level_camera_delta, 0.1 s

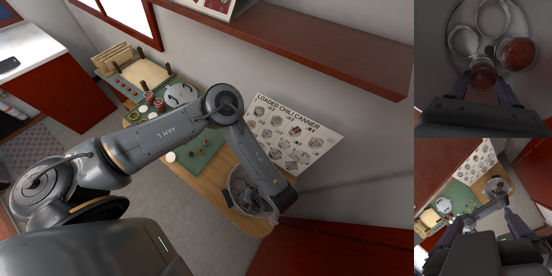R 220 44 126, 5 98 19, 41 16 -90, 94. L 194 695 32, 0 100 0, 92 0 -40, 59. Base. Head 47 63. Camera 790, 0 89 46, 100 0 0

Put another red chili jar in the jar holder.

R500500500 L500501500500500500519 B500500500
